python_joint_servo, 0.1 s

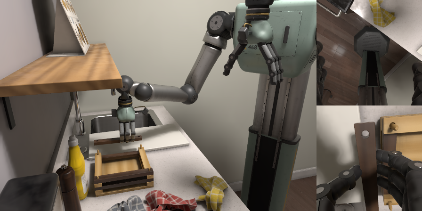R joints 16 14 4 93 34 -113 -98, 532 -390 1005, 2 0 -100, 51 86 1, 18, tips 0 -19 144, 23 17 146, 0 17 146, -23 17 146. L joints 133 23 -104 120 -73 36 -82, 406 63 1327, 0 0 -100, 0 -100 0, 126, tips 0 76 145, 23 -74 147, 0 -74 147, -23 -74 147. Torso joints 939. Base. Camera 1057 343 1465, -66 -67 -33, -71 70 -1
right.servo_j([0.285, 0.244, 0.065, 1.623, 0.595, -1.967, -1.718])
right.gripper.move(0.018)
right.move_thumb(0.000, -0.019, 0.144)
right.move_index(0.023, 0.017, 0.146)
right.move_middle(0.000, 0.017, 0.146)
right.move_ring(-0.023, 0.017, 0.146)
left.servo_j([2.318, 0.405, -1.813, 2.096, -1.272, 0.621, -1.439])
left.gripper.move(0.126)
left.move_thumb(0.000, 0.076, 0.145)
left.move_index(0.023, -0.074, 0.147)
left.move_middle(0.000, -0.074, 0.147)
left.move_ring(-0.023, -0.074, 0.147)
torso.move(0.939)
base.move(0.000, 0.000, 0.000)

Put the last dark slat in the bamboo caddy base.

right.servo_j([0.302, 0.236, 0.045, 1.608, 0.592, -1.971, -1.698])
right.gripper.move(0.003)
right.move_thumb(0.000, 0.007, 0.132)
right.move_index(0.023, 0.003, 0.141)
right.move_middle(0.000, 0.002, 0.141)
right.move_ring(-0.023, 0.002, 0.141)
